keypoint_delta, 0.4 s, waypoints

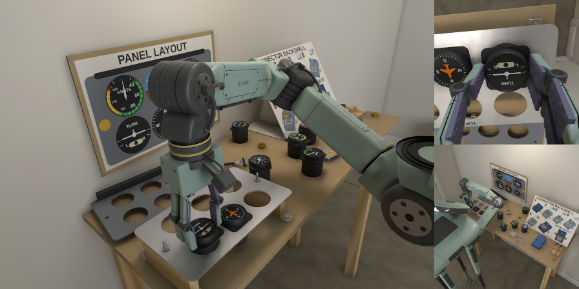R -53 349 384, 1 100 0, -75 1 -66, 53. Base. Camera 459, -3 45 89, 100 7 0

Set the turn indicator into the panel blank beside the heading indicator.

R500518500493500494507500506 B500500500
